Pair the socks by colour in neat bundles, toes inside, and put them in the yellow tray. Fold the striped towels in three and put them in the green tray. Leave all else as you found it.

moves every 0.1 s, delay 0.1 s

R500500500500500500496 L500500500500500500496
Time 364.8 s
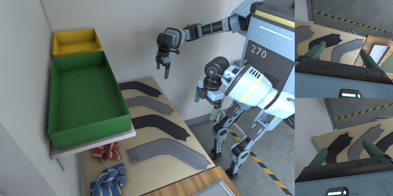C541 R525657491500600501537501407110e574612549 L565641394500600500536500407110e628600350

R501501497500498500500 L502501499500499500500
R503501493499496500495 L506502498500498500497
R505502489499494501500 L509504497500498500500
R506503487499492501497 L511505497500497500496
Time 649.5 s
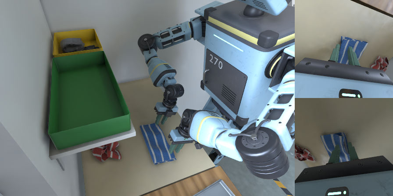C541 R519686413472595488590531531026e501604482 L532685368471595488410468470026e573596311

R497492500503491502503 L498493498497508499503
R495495500504488503500 L497495498496511500500
R495497501504486503500 L497497499496512500500
R495497500504486503500 L496497498496512499500
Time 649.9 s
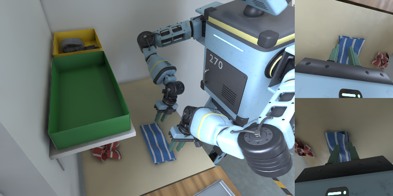C541 R518684413470595489584532544029e500600481 L532682368470595488407468483029e572593311

R495497500505486503500e498487495 L497497498495512499500e494489504
R495498500505485503500e498486494 L497498498495513500500
R494498500505484503503 L496498498495514500503
R494498500505484503500 L496499498495514499500
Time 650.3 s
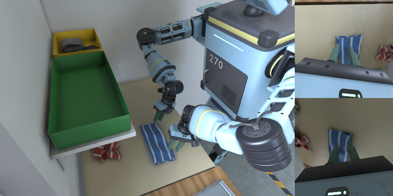C541 R516682413468594488570532564029e499595479 L530681367468594486405469504029e570589312

R494498500505484504503 L496497498495514499500
R495498499505484504500 L497498498495514499500e499497500
R496499499505485503500 L496499498495514500500e502503498
R495499499505485503500 L496500498495513500500e501501499
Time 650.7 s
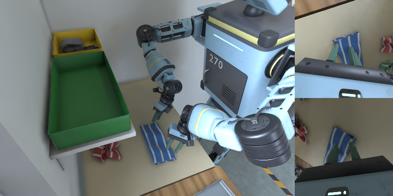C541 R513682413466593487550530582033e498591477 L529680366467593486408471527032e570587312

R495499499505485503500 L496499498495513500500e499496501
R495500499505486503500 L496499499495514499500e500499500
R496501500505486503500 L497501499495514499500e501504499
R496501499505486503500 L497502499494513499500
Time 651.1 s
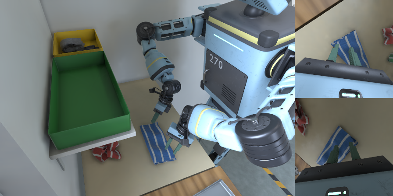C541 R511682413465593486529525593033e498587475 L527680365465593486416475548032e570587312

R496501499506486503500 L497501498494513499500
R496501499506486503500e501497496 L496501499494514499500e500501500
R496502499506485503500e500503501 L497502499494515499500e503506498
R496503499506485503500e500503501 L497503498494515498500
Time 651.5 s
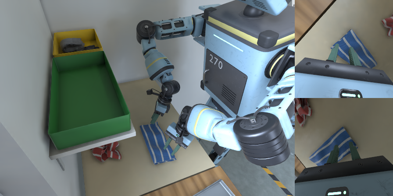C541 R509682412464592486506517598033e498586473 L525681365464592485427482566032e569588313

R496502499505486504500e500503501 L496502499494515499500e500502500
R496502499505486503500e500504502 L496502500494515499500e503507498
R497503499505487502500e500503501 L498503499494513499500
R497502499505488503500 L497502498495512499500
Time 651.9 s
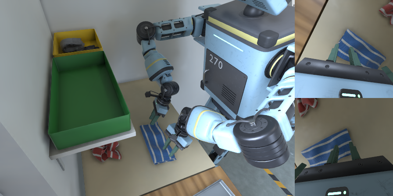C541 R508683411462591485483509598033e498587474 L524682364462591484444491582032e569589313

R497502499505488503500e501501499 L497502499495512499500e500501500
R497502499504489503500e500506504 L498502499495512499500e503507498
R498502500503491502500 L499502499496510499500
R499501500502495501500 L499501500498506500500
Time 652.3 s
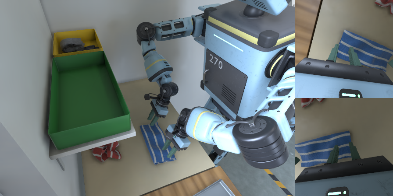C541 R507684411461591484466502594033e498588474 L523683364461591484460499592032e569590313

hold
hold
R500500500500500500500
R500501500 L499501500
R501507501498501499500 L496507502500502500500
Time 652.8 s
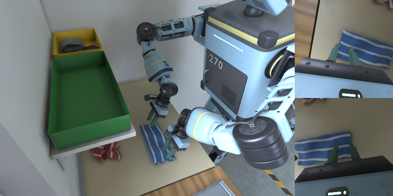C541 R506684411461591484463500593033e498588473 L523683364460590484463500593032e569590313

R501513502496503498500 L493513504501504500500
R501516503495504498500 L492516504501505500500
R502515502495503499500 L493515503501504501500e503515501
R502514501e503516507 L496513501e506517499
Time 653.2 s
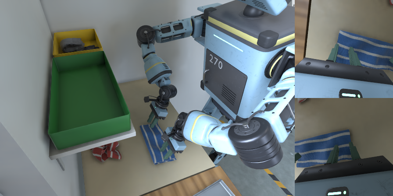C541 R507691412462591480468507594033e499594476 L519689365459590488469499595032e569594315

R500512500e503516506 L499511500500501500500e506514499
R500509500e502513505 L500509500
R500506500500500499500e502511505 L500506500
R500505501
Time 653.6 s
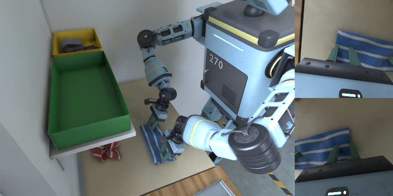C541 R507694412462590480468508594033e500599479 L519692365459590488470499595032e570598315

hold
hold
hold
R500504500 L500504500
R501504499500500500496 L500504501501500500496
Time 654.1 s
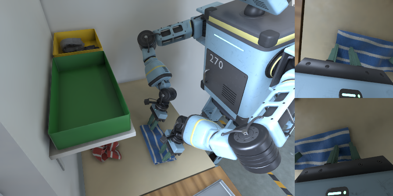C541 R507694412462590480468508594033e500599479 L519692365459590488470499595032e570598315

R501504498 L500504502
R501504497500500499490 L499504503501500500494
R501504497 L499504503
R501503497499500499496 L499504503501500499495
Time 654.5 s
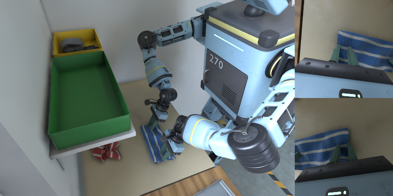C541 R508694411462590481468507595023e500600478 L519692366458590487470499595023e570599315

R501503497 L499504503
R501503496499500499495 L499504503501500500495
L500504503
R501503497500500499496 L500504503501500500495
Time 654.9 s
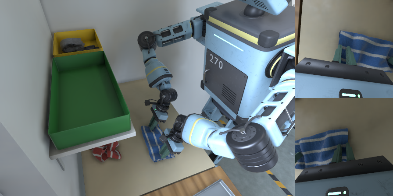C541 R508694410462590480469508595014e500600478 L519692367458590487470499595014e569599316

R501503497 L499504503
R501503497500499500497 L499504503501500499497
R501503497 L500504503
L500504503501500500504
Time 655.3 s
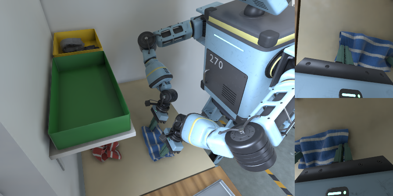C541 R508694409462590480468508594006e500600476 L518692368459590488470499595003e568599317

R500503499500500499495 L500504502501500500495
R500503499
hold
hold
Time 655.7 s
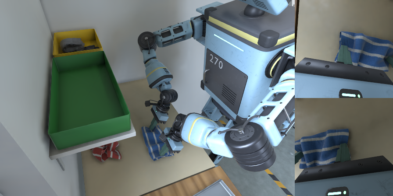C541 R508694409462590480468508594000e500600476 L518692368458590488470498595000e568599317

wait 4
R500503501500500500510 L501504499500500499510
R499503503500500500514 L501504497500500499514
R499503504 L502504496
R499504505500500499507 L502504495500500499507
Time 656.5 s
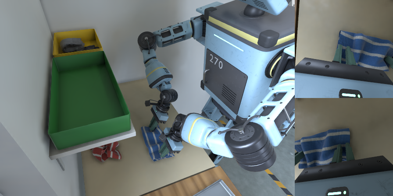C541 R508694409462590479468508594014e500600477 L518692368459590488470499595014e569599316

R499504505 L502504495
R498504506501500500508 L502504494500500500508
R498504506 L502504495
R498505505501500499507 L502504495500500499507
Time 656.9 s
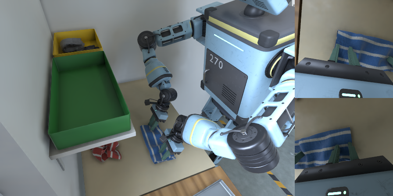C541 R508694411462590479468508594027e500600479 L519692366458590488470499595027e570599315

R499505504
L501504497
R499505503502501501500
R499505502504502501503 L500504498500499499503
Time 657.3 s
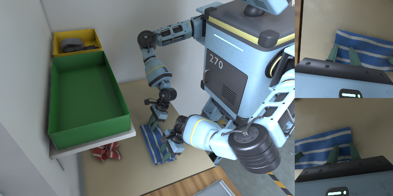C541 R507694412462590480468507595034e500600478 L519692366459590488470499595034e570598315

R500505501505501501500 L500504498499499499500
R500504501505501501500
hold
hold
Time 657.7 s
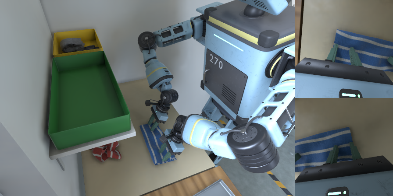C541 R507694411459590486469501595036e501600475 L519692366459590487470500595036e569599315

hold
R500504502501500499500
R500504501501500499494 L500504499500500500494
R501504499 L500504500
R501505497500500500495 L500505502500500499494
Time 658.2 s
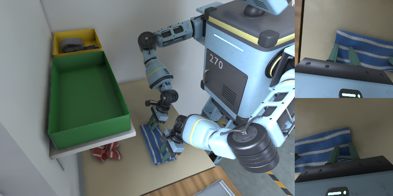C541 R507694412460591487469500595031e501600474 L519692366459590487470500595031e569599316

R501505497 L499505503
R501504497500500499494 L499504504501500500494
R501504497 L499504504
R501505497 L500504503
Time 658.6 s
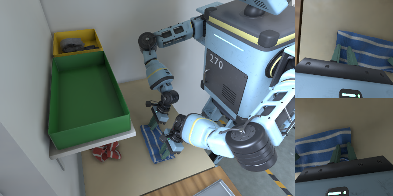C541 R508694410459590487470500595021e501600473 L518692367459590486470501595020e569599317

hold
hold
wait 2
L501504499501500499506
L501504498501500499511
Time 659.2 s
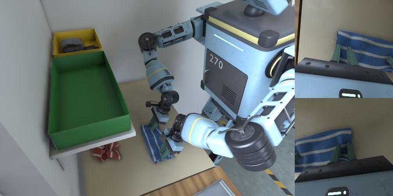C541 R508694410459590487470500595021e501600473 L518692367459590487470500595022e569599317

L502504497
L502504495500499499506
L502504495
L501504496
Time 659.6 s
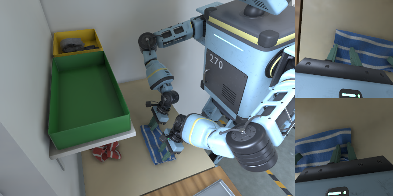C541 R508694410459590487470500595021e501600473 L519692366459590487469500595037e569599316

L501504497499500499500
L501504498498500499494
L500504499
L500504500500500499490
